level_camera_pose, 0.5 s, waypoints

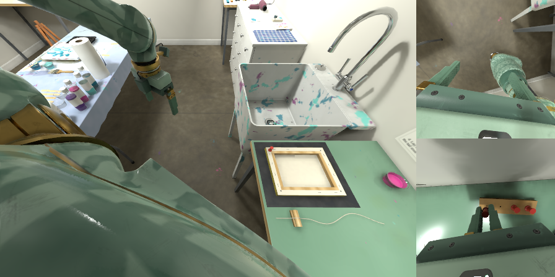R 744 498 -221, 19 98 3, 16 0 -99, 15. L -160 335 364, 0 100 0, 82 0 -57, 110. Base. Head 35 57. Camera 561, 0 84 55, 100 0 0
R686624195519598503516500401015 L460584341500600500582500443110 B500500500 E500500

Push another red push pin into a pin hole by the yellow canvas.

R673616214517598507543499410000
